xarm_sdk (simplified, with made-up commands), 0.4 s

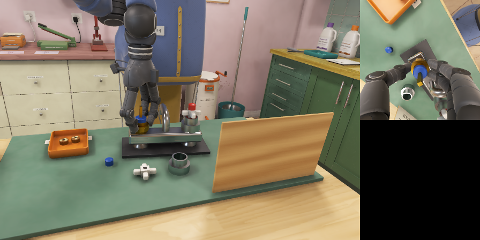R 700 -192 98, 0 0 -100, -79 61 0, 37, tips 0 -32 176, 15 27 178, -15 29 178. Base. Camera 1365 -271 410, -88 26 -41, 25 97 6
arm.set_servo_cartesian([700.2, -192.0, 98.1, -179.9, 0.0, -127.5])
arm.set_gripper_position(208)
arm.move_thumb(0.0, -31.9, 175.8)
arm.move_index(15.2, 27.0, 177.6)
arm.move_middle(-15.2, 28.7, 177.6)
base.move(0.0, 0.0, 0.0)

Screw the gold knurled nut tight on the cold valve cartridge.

arm.set_servo_cartesian([700.2, -192.1, 97.9, -179.8, -0.1, -132.1])
arm.set_gripper_position(126)
arm.move_thumb(0.0, -13.4, 170.0)
arm.move_index(15.2, 12.2, 172.8)
arm.move_middle(-15.2, 14.5, 173.4)
base.move(0.1, 0.0, 0.0)
